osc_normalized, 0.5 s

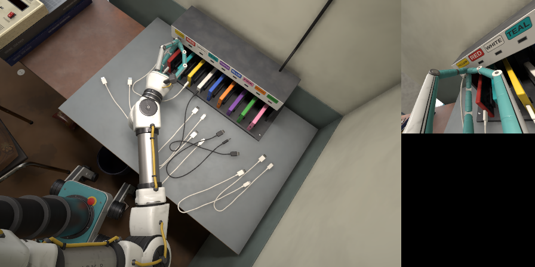R 680 -266 147, 100 1 -4, -3 -38 -92, 0, tips 0 -7 198, 2 0 197, -8 7 199. Base. Camera 180 -464 841, 32 3 -95, 33 -94 8

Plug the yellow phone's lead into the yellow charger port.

[-0.001, -0.013, 0.000, -0.010, 0.002, 0.043, 1.00, 0.000, 0.000, 0.000, 0.000, 0.000, 0.000, 0.000, 0.000, 0.000, 0.000, 0.000, 0.000]
